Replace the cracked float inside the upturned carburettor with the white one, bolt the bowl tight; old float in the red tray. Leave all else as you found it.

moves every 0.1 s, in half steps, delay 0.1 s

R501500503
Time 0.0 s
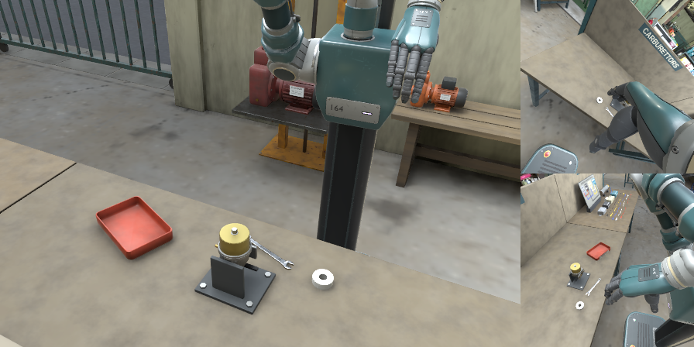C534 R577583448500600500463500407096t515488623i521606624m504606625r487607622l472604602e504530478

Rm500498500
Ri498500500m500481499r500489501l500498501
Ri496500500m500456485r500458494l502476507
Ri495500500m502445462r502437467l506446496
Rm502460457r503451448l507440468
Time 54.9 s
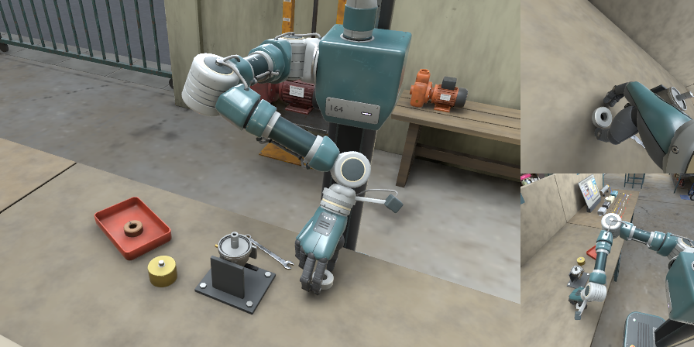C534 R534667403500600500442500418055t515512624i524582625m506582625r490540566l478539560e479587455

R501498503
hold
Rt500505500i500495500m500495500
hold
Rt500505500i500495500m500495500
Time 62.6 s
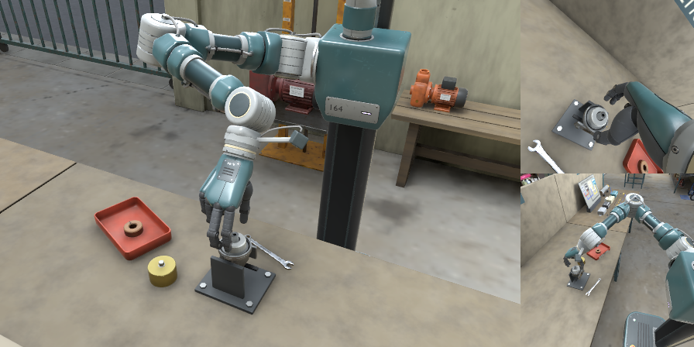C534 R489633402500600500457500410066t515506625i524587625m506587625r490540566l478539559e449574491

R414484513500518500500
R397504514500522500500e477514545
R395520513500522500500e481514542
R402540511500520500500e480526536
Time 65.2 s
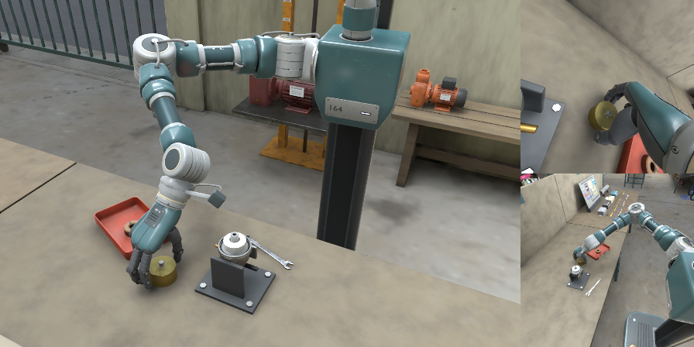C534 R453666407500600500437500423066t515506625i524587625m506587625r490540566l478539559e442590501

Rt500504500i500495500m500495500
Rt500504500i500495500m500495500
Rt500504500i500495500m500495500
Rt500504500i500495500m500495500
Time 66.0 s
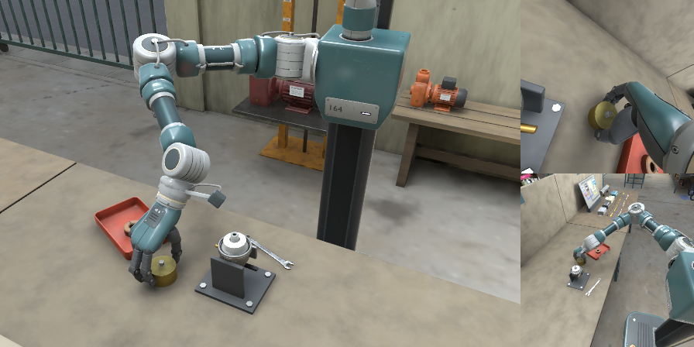C534 R453666407500600500437500423053t515511625i524578625m506579625r490540566l478539559e442590501

Rt501514499i500495500r500500497
R502496501t500514499i500492500m500493499r500500497l501500497
R502478501i499492499m500492499r500500497
R504454501r500500497l500500498
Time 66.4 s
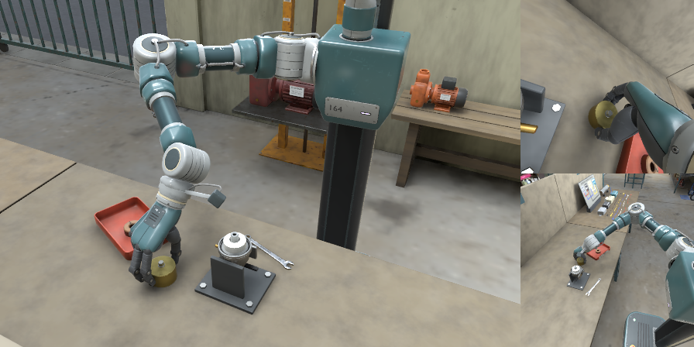C534 R453666407500600500437500423050t515513625i524578626m506578625r490540562l479539556e442590501

R508422500t501514498r500500497l500500498e501464509
R515402500500498500500
R528390498500494500500m500493498r500501497l500501498
R543394497500492500500
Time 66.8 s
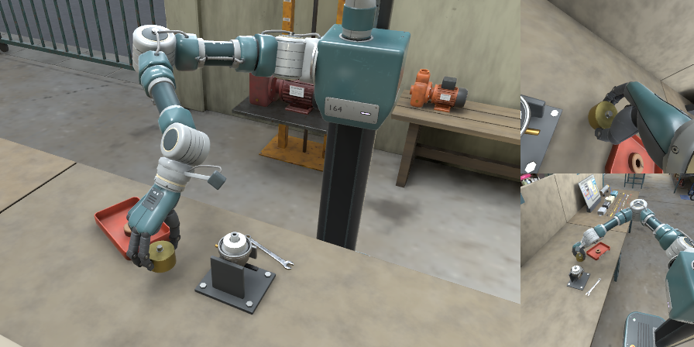C534 R454650407500600500437500422050t515513624i524578626m506578626r490540559l479539554e443583503

R563402494500488500500
R580416492502484501500r500501499l500501499
R595436490502482501500
R604456489500480500500e521470465
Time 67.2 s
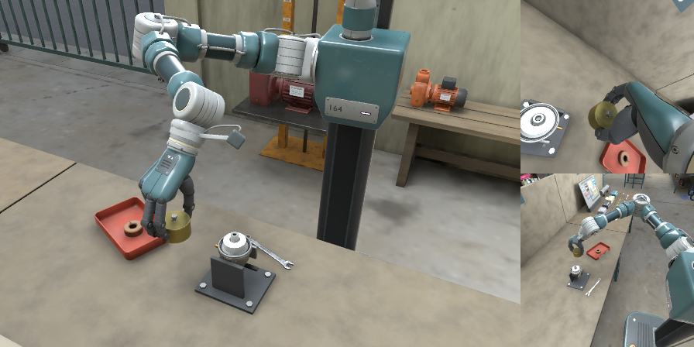C534 R467631405500600500444500417050t515513624i524577626m506578625r490541557l478541552e446575499

R606476489500478500500i500494499r499501499l500501499e525472462
R599492491500480500500
R573514494500486500500
R545534497500492500500
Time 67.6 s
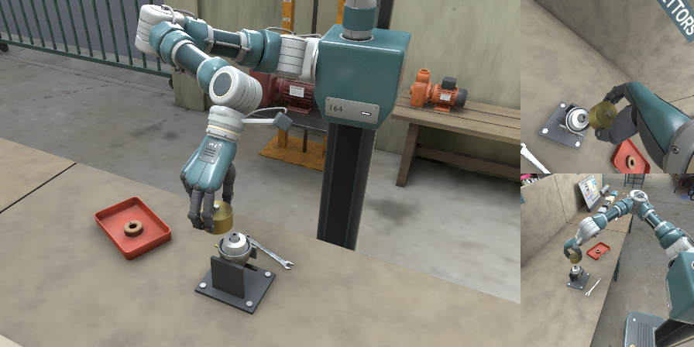C534 R487627402500600500456500410050t515513624i524577625m506578625r490542556l478542551e450571492

R519542500
R506536500
R502522501
hold
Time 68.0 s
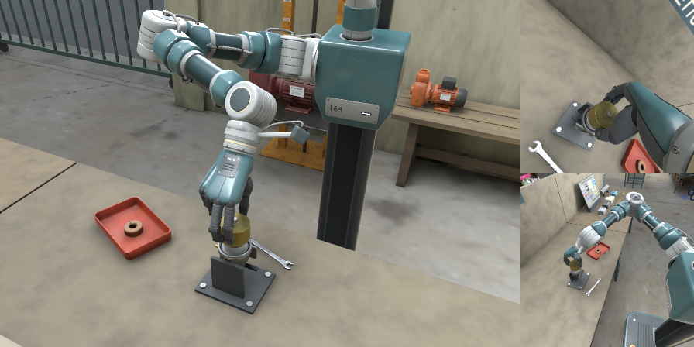C534 R490635402500600500458500409050t515513624i524578625m506578625r490542556l478542551e450574489

hold
hold
R502506501
R501514503
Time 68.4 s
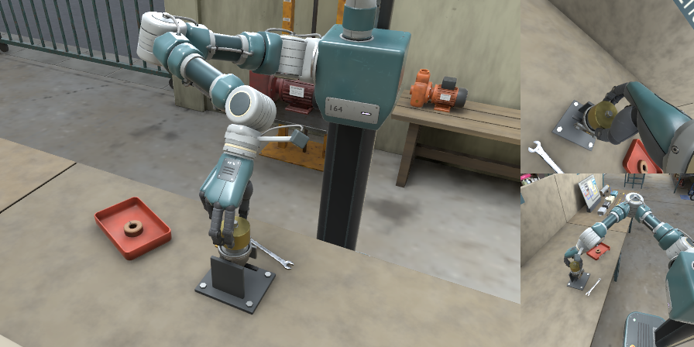C534 R490636402500600500458500409050t515513624i524578625m506578625r490542556l478542551e450574489

R501512503
hold
hold
R502504501
R502510501
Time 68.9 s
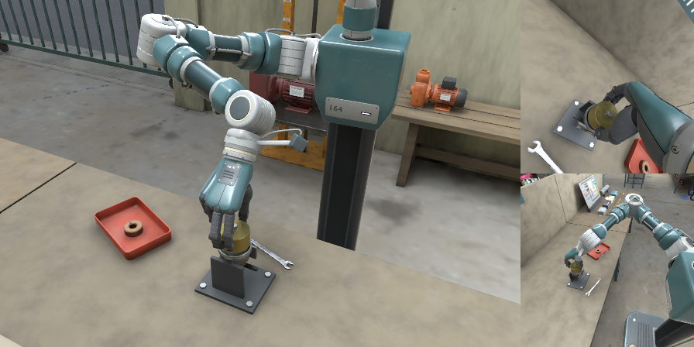C534 R490638402500600500458500409050t515513624i524578625m506578625r490542556l478542551e450575489

R502512501
R504506501
R504502501
hold
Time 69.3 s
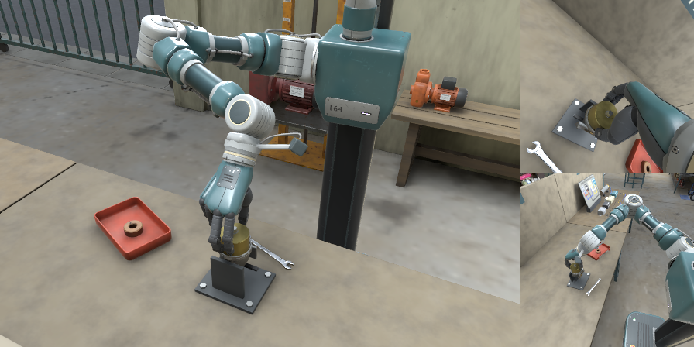C534 R490640402500600500458500409050t515513624i524578625m506578625r490542556l478542551e450576489

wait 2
Rt501507500i499497500m500497500
Rt500501500i500499500m500499500
Rt500499500i500501500m500501500
Rt500499500i500502500m500502500
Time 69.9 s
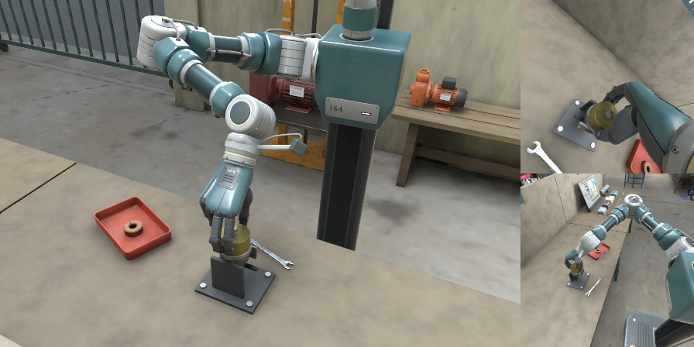C534 R490640402500600500458500409053t515511624i524579626m506579626r490542556l478542551e450576489

Rt500498500i500503500m500502500
Rt500498500i500503500m500503500
Rt500495500i500507500m500507500r500500503l500499503
Rt500497500r500499504
Rr501497504l501498506
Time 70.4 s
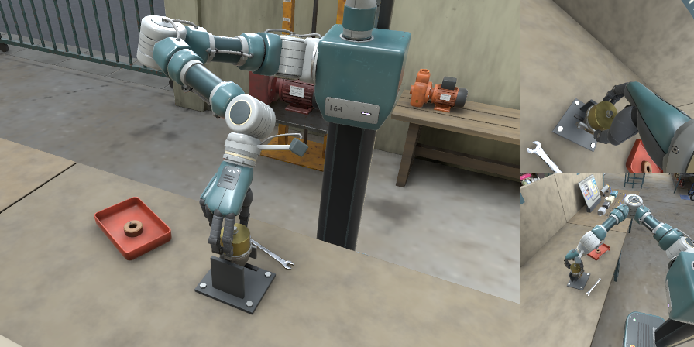C534 R490640402500600500458500409064t515507625i524586626m506586626r490542559l478541553e450576489

Rr500499505l501499503
R502488501r500500504l500500503
R501468503r500501503l500500502
R501452503r500500502
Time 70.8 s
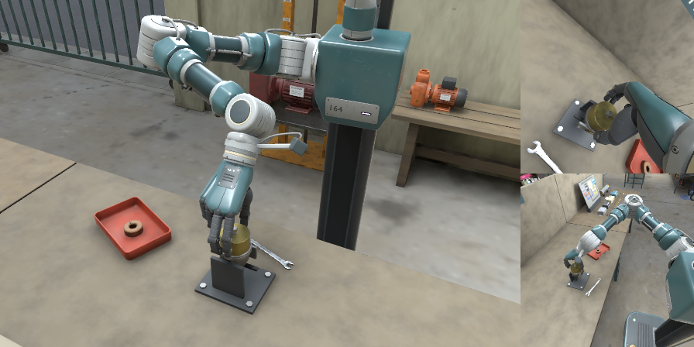C534 R490637402500600500458500409065t515506624i524587626m506587626r490541564l478540557e450575489

R504448501r500500502
R504462501l501500501
R504480501500498500500
Rl500499501
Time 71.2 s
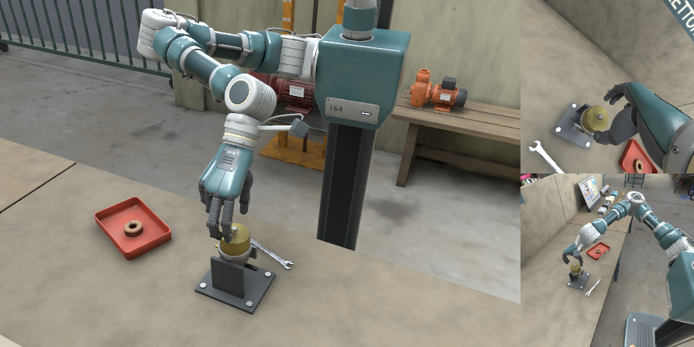C534 R490630402500600500459500409065t515506624i524587626m506587626r490541566l479540559e450572490

Rl500499501
R502500501
hold
Rt500498500i498503500m499495498
Rt500493501i496509501m498481490
Rt500486500i494515500m499462470
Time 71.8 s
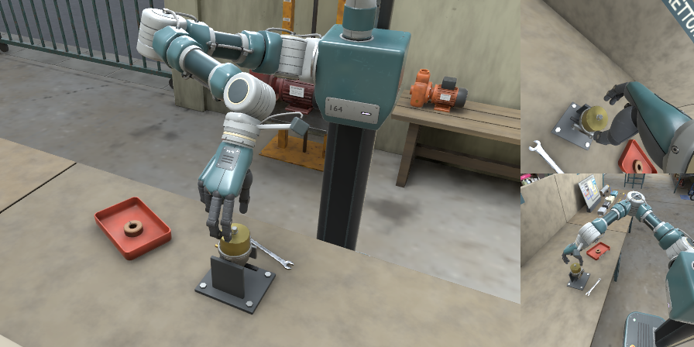C534 R490630402500600500459500409066t515505625i523589626m506583624r490541566l479539560e450573491

Rt500485498i493514498m501465456
Rt501489498m502480463
hold
Rm500499493
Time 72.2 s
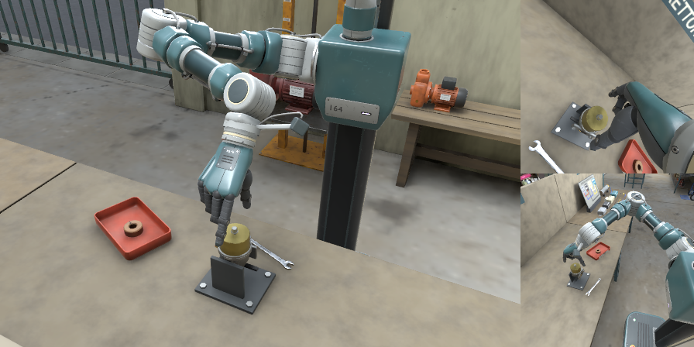C534 R490630402500600500459500409071t515488623i516605624m506544578r490541566l479539560e450573491

hold
R502500501500496500500t500502501i500498501
R502500501500470500500t500508501i500492501
R501502503500440500500t500513501i500489501
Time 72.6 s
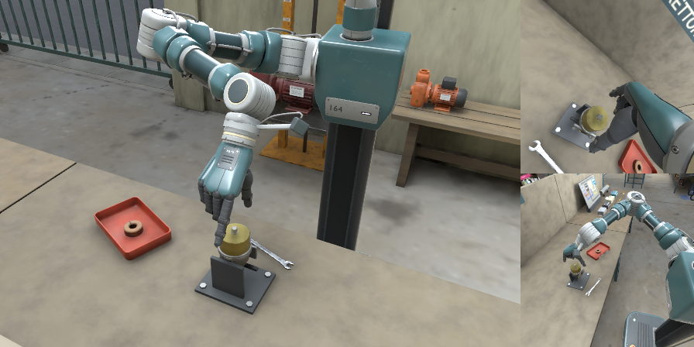C534 R490630402500600500461500408070t515488623i515604624m506543574r490541566l479539560e449573492

R499502502500424500500t500514501i500488499e475524538
R499506502500424500500i500487491
R501514498498440499500i500486484
R499526497498458499500t500500497i501489485
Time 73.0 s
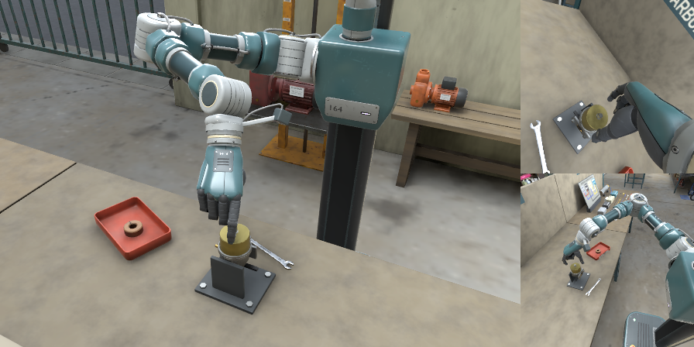C534 R490631402500600500510500400045t516504626i515584620m506543574r490541566l479539560e446578497

R500528500500474500500t500504493i501491492
R502524501500484500500t500510485i501490497
R504518501t500511484i501490499
R502514501500498500500t501510489i501495500
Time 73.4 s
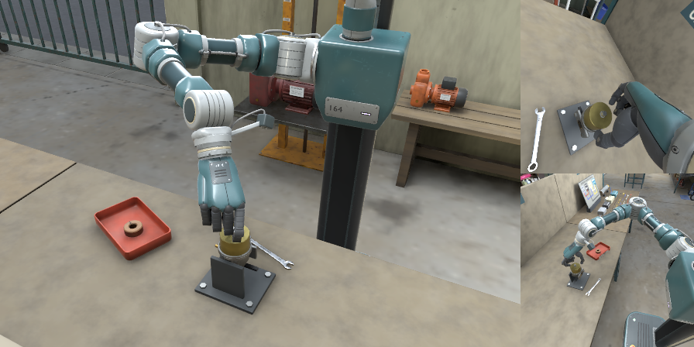C534 R490636402500600500526500404030t516513614i517571608m506543574r490541566l479539560e445582497

Rt501509495i501495500
Rt501510498
Rt501509500i500499500
Rt500503499i501494498m500500499r500500499l500500499
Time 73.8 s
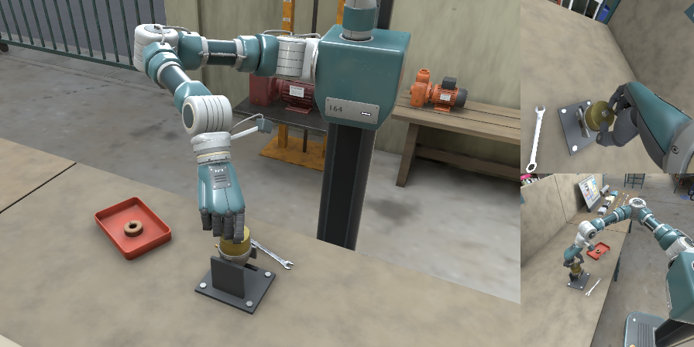C534 R489638402501600500527500404015t517524606i518565608m506543574r490541566l479539560e445583497

Rt500498500i500499500m500501500r500500501l501500500
Rt500502500i500496501
Ri500496501m500500501r500500501
Rt500504500
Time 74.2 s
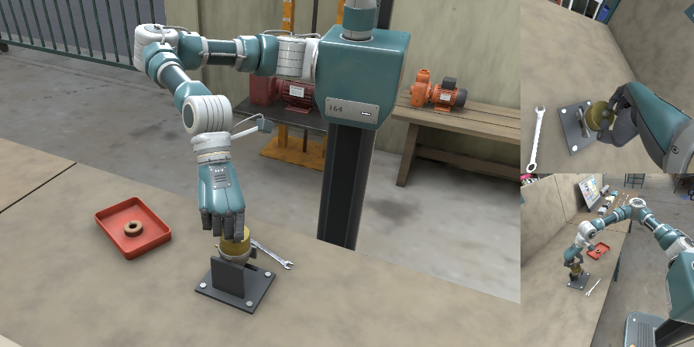C534 R489638402501600500527500404011t517527607i518562608m506544574r490540566l479539560e445583497

Rt500505500i500494500
Rt500505500i500495500
Ri501495500
R503500503t500503500i500500499
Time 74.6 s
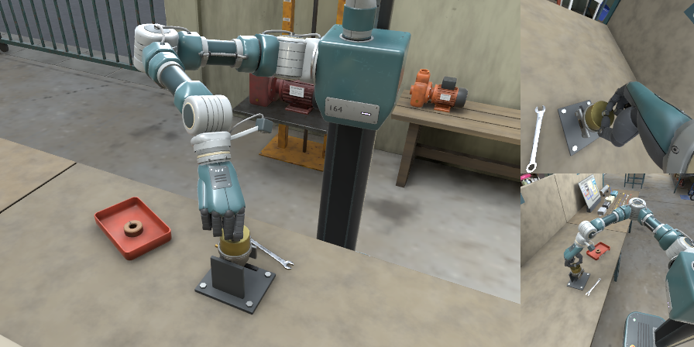C534 R489638401501600500527500404002t517533607i518557609m506543574r490540566l479539560e445582497

Rt501501499i501496498
Rt501507496i502490494m500500497r500500497l500500498
Rt502512493i503485491l500500497
R503500503500510500500t501513492i503483489m500500497r500500497
R503500505500538500500t501514493i503483489m500500497r500500497l501500497
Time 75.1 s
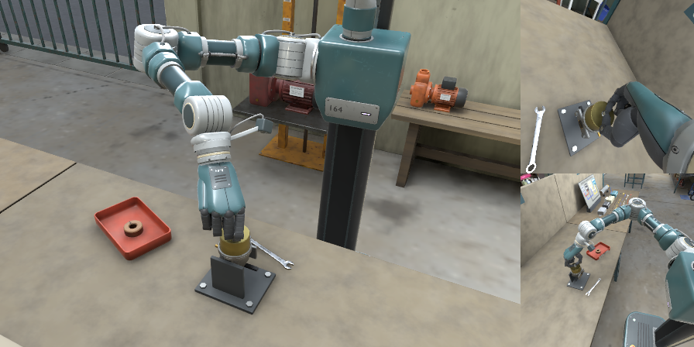C534 R489638401501600500526500403000t518535606i519557609m506543572r490540564l479539557e445582497

R502500507499568502500m500500497r500500497
R502500507501588503500t502513493m500500497r500500497l501501498
R502502507502600501500m500500497r500500497l500500498
R504502508500608500500
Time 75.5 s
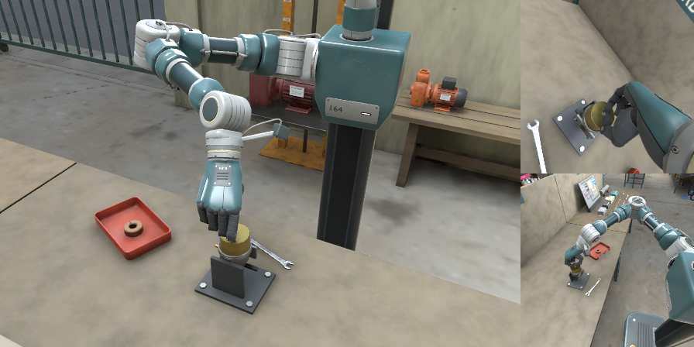C534 R489638402500600500480500402000t517536606i519557609m506544568r490540560l479540555e448578492

R505502506500614500500i503482488m500500497r500501497l500500498
R506502506500616500500
R507502504502616501500m500500497l500501499
R507502504502616501500e572488418
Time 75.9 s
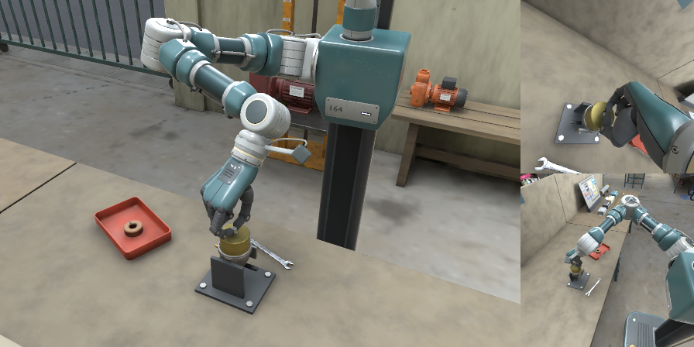C534 R489638403501600499417500445000t517535606i519556609m506544565r490541557l479540552e458575477

R509502505502616501500t503514492m500501498r499501499l500501499e584466426
R510504503502616501500e592454434
R510502503502616501500e589464442
R510502501502616501500m500501500r500502499l500501499e579486447
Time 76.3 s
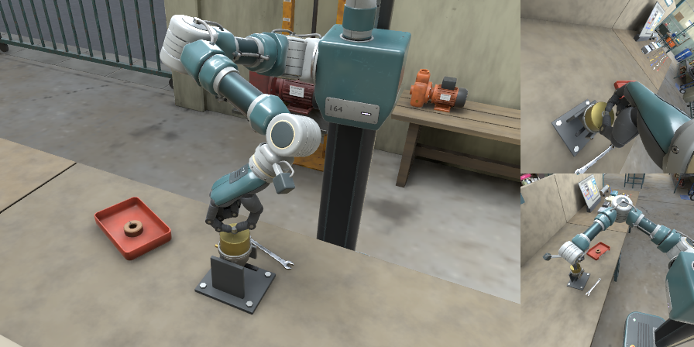C534 R490638403500600500402500521001t517535606i519556609m506544563r490542557l478541551e475568464

R509502499502616501500e562512455
R507502498500616500500e542534461
R507502498501614498500
R506502495501614498500
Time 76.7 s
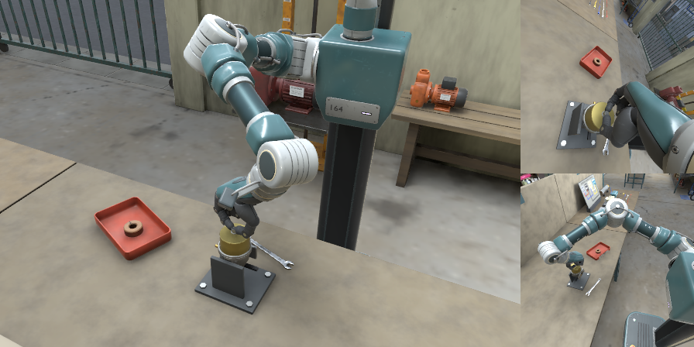C534 R491637403500600500446500584001t517535606i519556609m506545563r490543556l478542551e484572456

R506502495500616500500e507536485
R503502497500616500500
R501502496500616500500
R501502496500616500500
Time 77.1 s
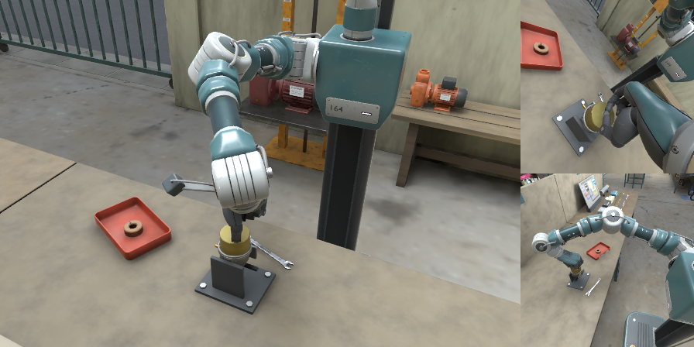C534 R492638402500600500522500598001t517535606i519556609m506545563r490543556l478542551e482578456

R499502497499616502500
R499502497499616502500
R498500499500616500500
R496500499498618499500
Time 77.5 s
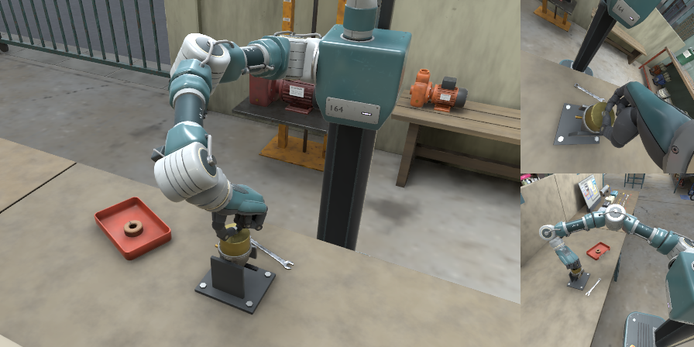C534 R492638401500600501585500553001t517535606i519556609m506545563r490543556l478542551e468577466

R496500501498618499500
R497500503499618502500
R496500505500616500500
R496500505499616502500e466452582
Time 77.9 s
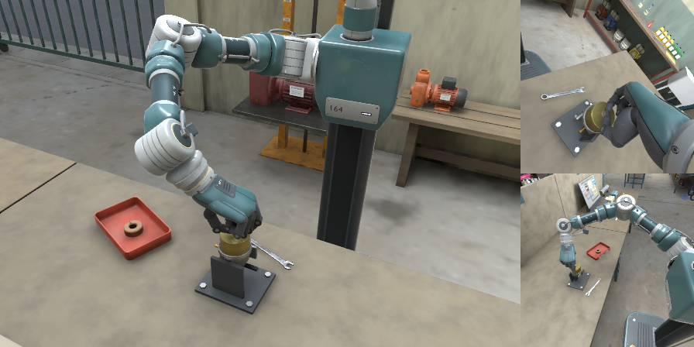C534 R491638401500600501597500475001t516535606i519556609m506545563r490543556l478542551e455570483

R498502506499616502500
R500502506500596500500
R500502506498554499500
R502502507
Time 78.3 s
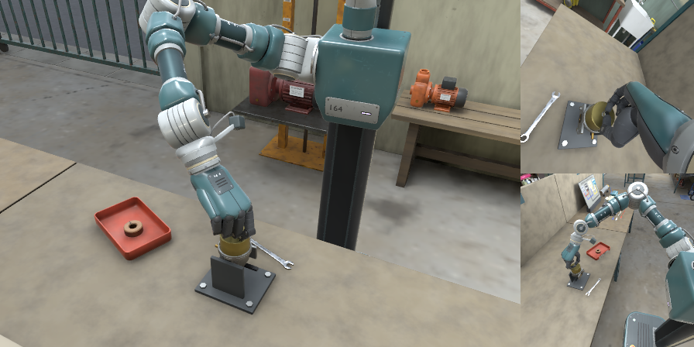C534 R490638401501600500558500418001t516535606i519556609m506545563r490543556l478542551e456557493

Rt504514493
hold
R503498503500500500500
hold
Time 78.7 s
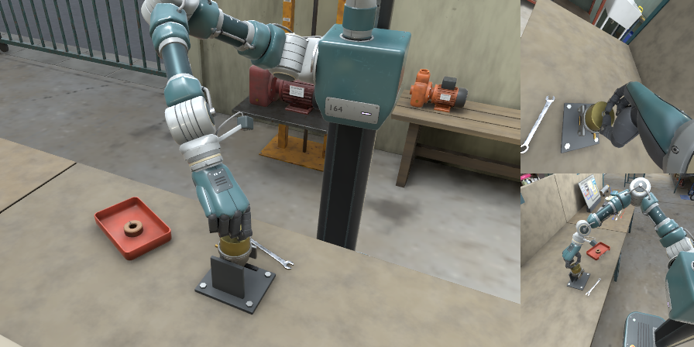C534 R490638401501600499555499417001t517535606i519556609m506545563r490543556l478542551e456557493

hold
hold
R504498501
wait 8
R503500505500498500500t503508496i502489493
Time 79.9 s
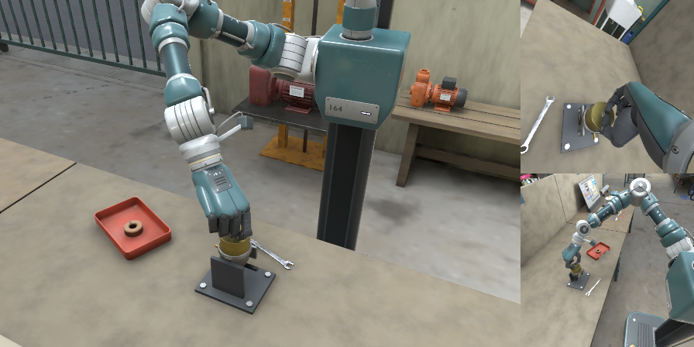C534 R490638401501600499555499417001t517535606i519556609m506545563r490543556l478542551e456557493

R504502508501494503500t500501499i500498499
R504502508501484503500t500499500i500501500e484530499
R506502506501466503500t500498500i499501500
R503500503500434500500t500497500i499502499
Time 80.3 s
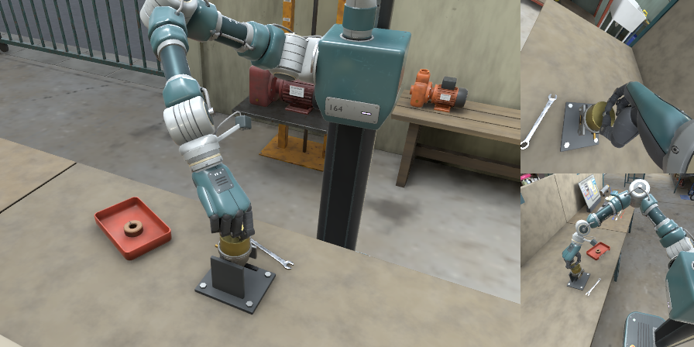C534 R490638401500600500565500424003t517534606i519558610m506545563r490543556l478542551e454562492

R504500499500402500500t500497500i499502499
R504500499501384498500t500496500i499507499m500499503r500498502l500499502
R506500500500380500500t500499500i499505499m500498507r500499504l500499503
R508498502500378500500t500501500i499503499m500498507r500498507l501498506
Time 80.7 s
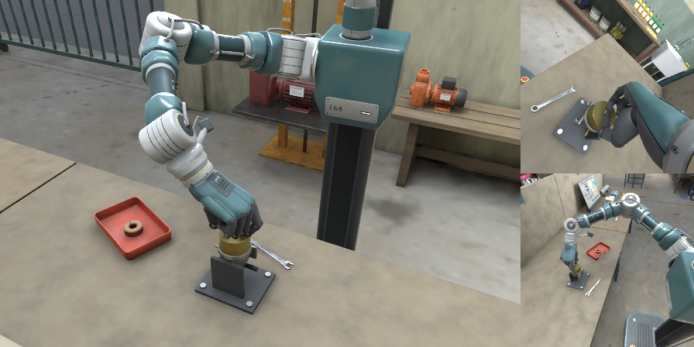C534 R490638401500600500599500486009t517530606i518563609m506544566r490542558l478541552e456576480

R507498504500378500500i500500499m500500507l500500504
R507500504500380500500m500500505r500500503l500500502e588518406
R505500504500380500500i500499500m500500502r500500502l500500502e593510418
R505498504499380502500m500500502r500500502
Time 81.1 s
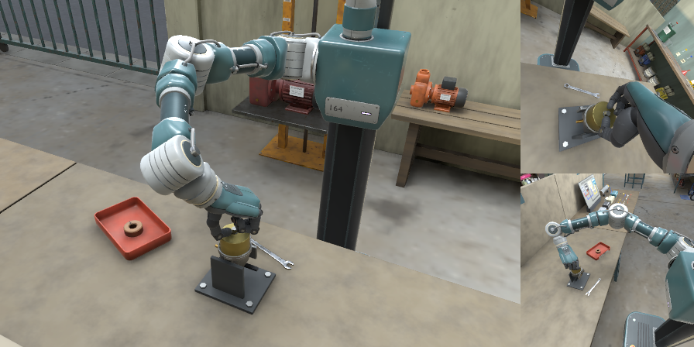C534 R491638401501600499577500564007t517531606i518563608m506543573r490541563l478540557e471580462

R505498506499380502500
R502500507499380504500r500500502l501500501e568474463
R500498506499380504500r500499501l501500501
R500496506499378504500r500499501
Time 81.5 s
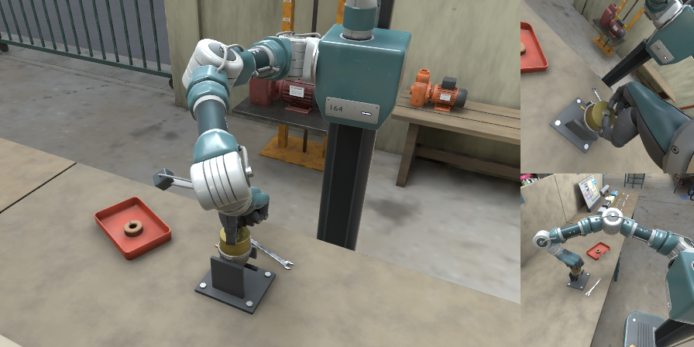C534 R492638402501600499505501600007t517532606i518563608m506543574r490541566l479540558e483576455

R500498506499378502500l500499501e510458507
R499500504499380502500
R497498503499382502500
R497498501499380502500
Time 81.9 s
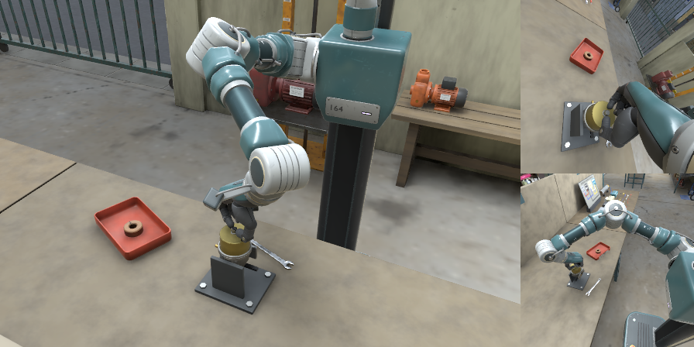C534 R491638403500600500429500570007t517532606i518563608m506543574r490540566l478539559e482568459

R497498501499380502500
R499498502500380500500
R499498502500382500500t501500500
R498498499500382500500
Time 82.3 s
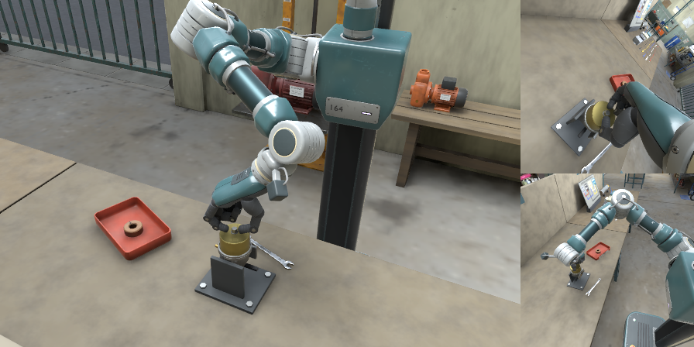C534 R490638403500600500400500494007t517532606i518563608m506543574r490540566l478539559e472561469

R499498497500380500500
R499498497498380499500
R501498498498382499500
R501498498498388499500e436526578
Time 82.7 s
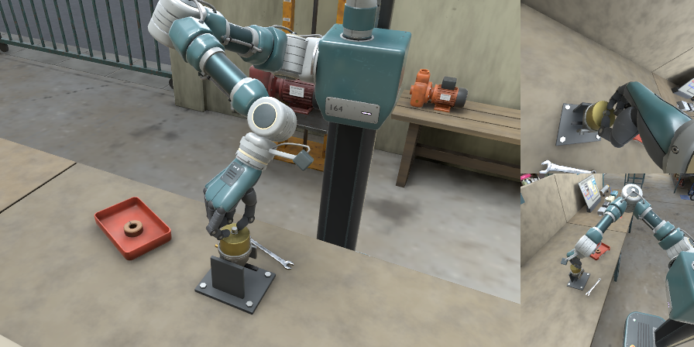C534 R490638403500600500437501422007t518531606i518563608m506543574r490540566l478539559e458563485

R501498496500392500500
R501498496500402500500
R501500498500414500500
R501500498499422497500
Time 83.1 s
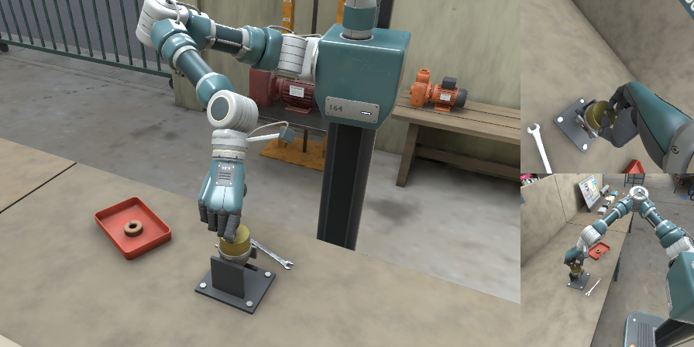C534 R490638402499600501501501400007t518531606i518563608m506543574r490540566l478539559e449569496

R501498498499442497500
R501498498498470499500
hold
hold
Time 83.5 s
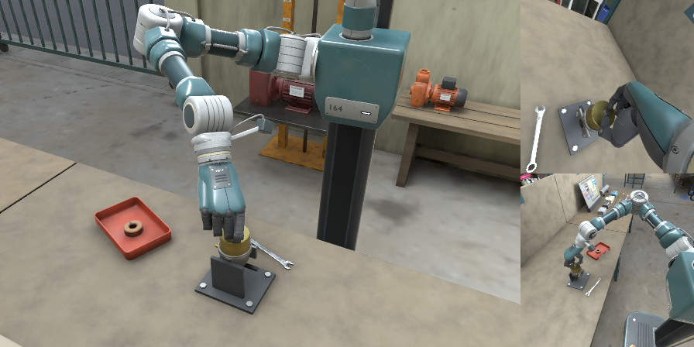C534 R490638402500600499527499404007t518531606i518563608m506543574r490540566l478539559e447573497

hold
hold
hold
R501502503
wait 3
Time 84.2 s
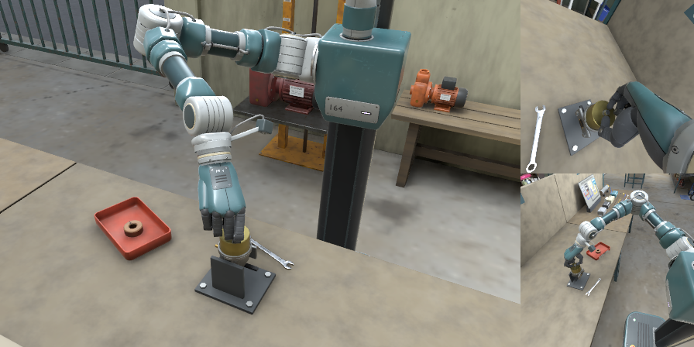C534 R489638402500600499527499404007t518531606i518563608m506543574r490540566l478539559e447573497

Rt500503500i501496500
Rt500505500i501495500
Ri501495500
Ri500495500
Rt500499499i500497498
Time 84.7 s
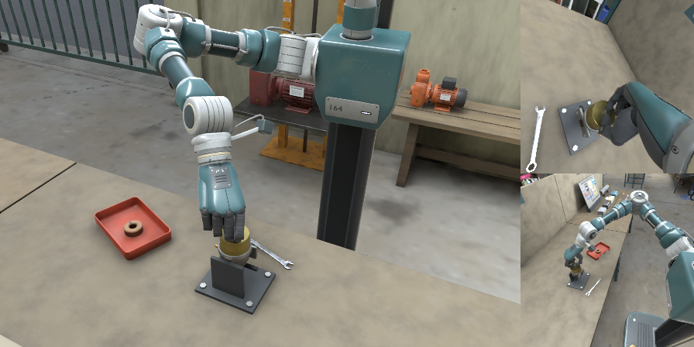C534 R489638402500600499527499404001t518535607i518558609m506543574r490540566l478539559e447573497

Rt500505496i501493495m500500497r500500498l501501498
R503500503t501510494i502489492r500500497
Rt502513493i503487492m500500497r500500497l501501497
R503498503500506500500m500500497r500500497e504490499
R503498503500532500500t502514493i503485491m500500497r500500497l500500498e505490497
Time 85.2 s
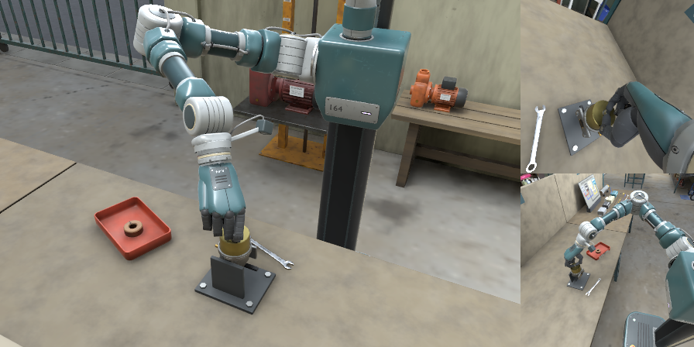C534 R489638402500600500527499404001t518535605i518558608m506543571r490540563l479540557e447572497

R503498505502558501500m500500497r500500497l500500498e504504489
R503498505500578500500m500500497r500500497l500500498e500526479
R503500505500594500500t502514492i503484490m500500497r500501497l500501498e509520463
R503500505500608500500
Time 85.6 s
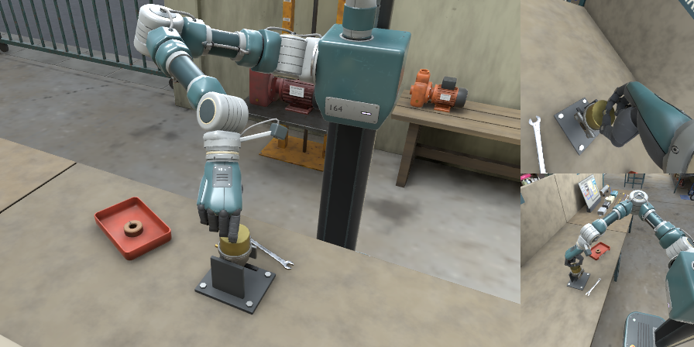C534 R489638402500600500486500401000t517536606i519558609m506543567r490540560l479540554e448574494

R503500505500614500500i503484490m500500497r500501498l500501498
R505500504499616502500
R505500504500616500500e569480415
R505500504500616500500m500501499r499501499l500501499
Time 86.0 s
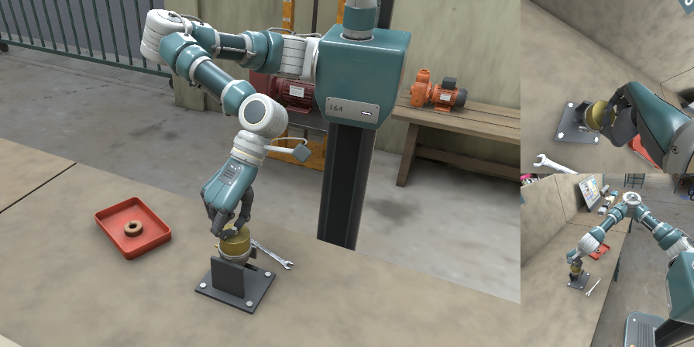C534 R490638403500600500420500440000t518535606i518558609m506543564r490541557l478541552e459571478

R505500504502614501500e572496424
R505500504502614501500e576492431
R505502504502616501500m500501500r500502499e582482440
R506500502500616500500e573494447
